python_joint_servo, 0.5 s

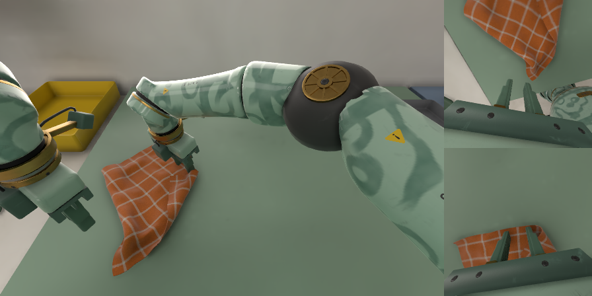R joints 112 -20 -121 52 -97 87 82, 552 98 875, 15 -12 -98, -64 -77 0, 33. L joints 140 58 -119 139 -102 94 14, 352 229 974, -1 0 -100, -52 -85 0, 24. Torso joints 248. Base. Head 0 44. Camera 187 0 1286, 72 0 -69, 0 -100 0
right.servo_j([1.955, -0.343, -2.107, 0.909, -1.686, 1.521, 1.425])
right.gripper.move(0.033)
left.servo_j([2.450, 1.015, -2.085, 2.424, -1.776, 1.645, 0.244])
left.gripper.move(0.024)
torso.move(0.248)
base.move(0.000, 0.000, 0.000)
head.move(0.000, 0.767)

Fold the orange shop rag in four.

right.servo_j([1.950, -0.345, -2.109, 0.907, -1.687, 1.518, 1.428])
right.gripper.move(0.008)
left.servo_j([2.450, 1.015, -2.085, 2.422, -1.776, 1.645, 0.242])
head.move(-0.001, 0.769)
